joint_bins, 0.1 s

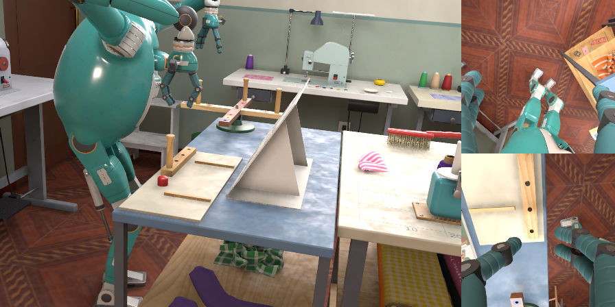R joints 76 138 -71 123 -63 75 21, 251 -508 1008, -2 1 -100, -96 29 2, 39, tips 0 -29 146, 12 27 146, -12 27 146. L joints 66 90 -17 122 -69 112 2, 353 328 1076, 0 1 -100, 59 -81 -1, 126, tips 0 75 145, 12 -74 147, -12 -74 147. Torso joints 449. Base. Camera 280 -1950 1325, 9 95 -31, 100 -7 7

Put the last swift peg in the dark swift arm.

127 127 119 114 129 126 112 78 128 128 128 128 128 128 128 128 128 129 128 128 128 128 128 128 255 128 128 128 128 128 128 128 128 128 127 128 128 128
